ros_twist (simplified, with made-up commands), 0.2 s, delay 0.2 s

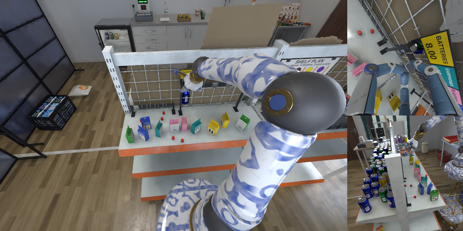R 622 -8 242, 63 1 -78, 41 -85 32, 10, tips 0 -11 133, 14 9 149, -10 4 132. Base. Camera 19 142 682, 68 -8 -73, -11 -99 0

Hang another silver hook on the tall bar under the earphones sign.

twist: {linear: {x: 0.058, y: -0.123, z: 0.001}, angular: {x: -0.04, y: -0.03, z: 0.01}}
gripper: {position: 0.000}
thumb: {thumb_x: 0.000, thumb_y: 0.000, thumb_z: 0.000}
index: {index_x: 0.000, index_y: 0.000, index_z: 0.000}
middle: {middle_x: 0.000, middle_y: 0.000, middle_z: 0.000}
cmd_vel: {linear: {x: 0.000, y: 0.000}, angular: {z: 0.00}}
